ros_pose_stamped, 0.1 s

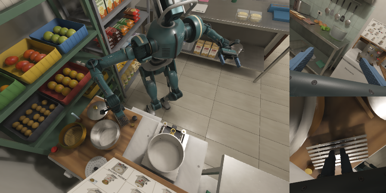R 299 -528 49, -1 -3 -100, -99 -10 1, 13. L 403 286 207, 86 -51 -7, -48 -84 25, 110. Base. Camera 716 -508 863, -49 21 -84, 48 88 -6
right_pose: {position: {x: 0.2986, y: -0.5275, z: 0.0487}, orientation: {x: 0.742, y: -0.670, z: 0.007, w: 0.015}}
right_gripper: {position: 0.0132}
left_pose: {position: {x: 0.4035, y: 0.2863, z: 0.2074}, orientation: {x: 0.724, y: -0.101, z: 0.630, w: 0.262}}
left_gripper: {position: 0.1100}
base: {forward: 0.0000, left: 0.0000, turn_left: 0.000}

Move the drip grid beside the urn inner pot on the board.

right_pose: {position: {x: 0.2985, y: -0.5275, z: 0.0437}, orientation: {x: 0.742, y: -0.670, z: 0.007, w: 0.015}}
right_gripper: {position: 0.0000}
left_pose: {position: {x: 0.4034, y: 0.2864, z: 0.2074}, orientation: {x: 0.724, y: -0.101, z: 0.630, w: 0.262}}
base: {forward: 0.0000, left: -0.0001, turn_left: 0.000}
